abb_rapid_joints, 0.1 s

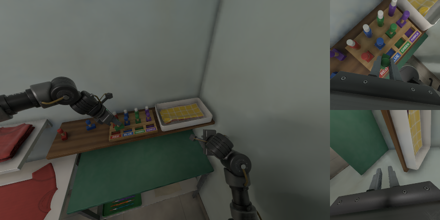R joints 11 2 -4 124 -40 -94 137, 534 -205 1084, 67 -4 -74, 74 -3 67, 18. L joints 90 48 -95 102 -58 -5 98, 599 256 1150, 33 -32 -89, -69 -72 0, 22. Torso joints 941. Base. Head 0 41. Camera 134 0 1644, 75 0 -66, 0 -100 0
T_ROB_R: MoveAbsJ [10.6,2.0,-4.1,124.1,-40.4,-93.8,136.8], vmax, fine, tool0;
T_ROB_R: g_MoveTo 18.5;
T_ROB_L: MoveAbsJ [90.2,47.7,-95.1,101.5,-58.0,-5.4,98.3], vmax, fine, tool0;
T_ROB_L: g_MoveTo 21.7;
Set_torso [940.7];
Set_base [0.0,0.0,0.0];
Set_head [0.1,41.4];

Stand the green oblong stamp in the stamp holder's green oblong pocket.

T_ROB_R: MoveAbsJ [10.6,1.9,-4.0,124.2,-40.4,-93.9,136.6], vmax, fine, tool0;
T_ROB_L: MoveAbsJ [91.2,44.2,-97.0,97.8,-55.8,-0.7,91.2], vmax, fine, tool0;
T_ROB_L: g_MoveTo 15.9;
